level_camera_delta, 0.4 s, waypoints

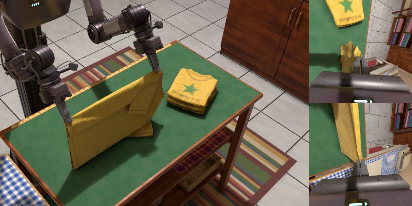R -229 865 818, 37 85 -38, 59 -53 -61, 3. L 56 866 1093, 37 85 -38, 59 -53 -61, 3. Base. Camera 1121, 4 69 72, 100 -6 0

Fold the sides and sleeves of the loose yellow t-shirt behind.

R471528530499500499497 L471528530499501499497 B500500500
